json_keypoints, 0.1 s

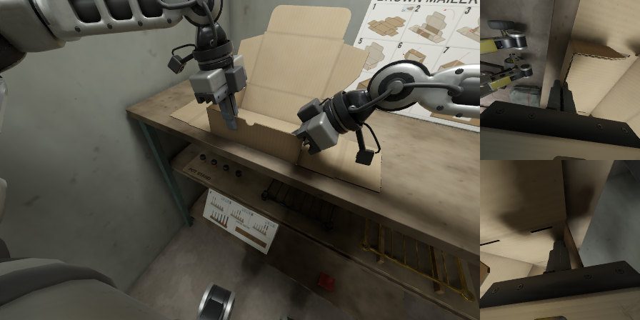R 434 45 22, 6 66 -74, -99 14 5, 0. L 432 158 57, 3 -22 -98, 98 -18 7, 2. Base. Head 20 45. Camera 117 28 278, 67 24 -70, 34 -94 0
{"right": {"points": [426.8, -34.4, 111.6, 443.5, 43.9, 21.7, 423.7, 46.8, 22.8]}, "left": {"points": [428.5, 183.7, 174.1, 442.7, 155.7, 57.7, 420.6, 159.8, 56.2]}, "base": [0.0, 0.0, 0.000], "head": [0.346, 0.782]}

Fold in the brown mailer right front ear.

{"right": {"points": [429.5, -38.8, 134.6, 446.1, 39.6, 44.7, 426.4, 42.4, 45.8]}, "left": {"points": [429.0, 183.1, 173.2, 441.8, 155.4, 56.7, 422.1, 159.0, 55.4]}, "head": [0.344, 0.780]}
